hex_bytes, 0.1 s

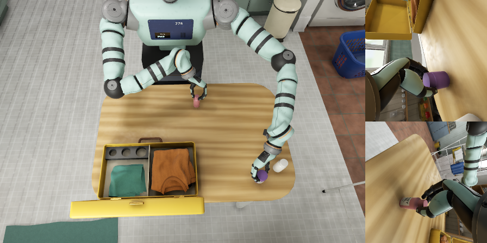R 73 906 595, -9 93 -37, 97 0 -23, 18, tips 13 22 104, 18 56 105, 4 49 105. L 321 931 241, 28 85 -45, 85 0 52, 37, tips 13 -16 104, 17 -65 105, 3 -65 105. Base. Camera 981, 0 89 46, 100 -1 0

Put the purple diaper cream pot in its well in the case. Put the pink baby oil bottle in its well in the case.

800800800800800800D948008317F48017DD7F3800800800800800800800800800BA1800800800800800800800800800800800800
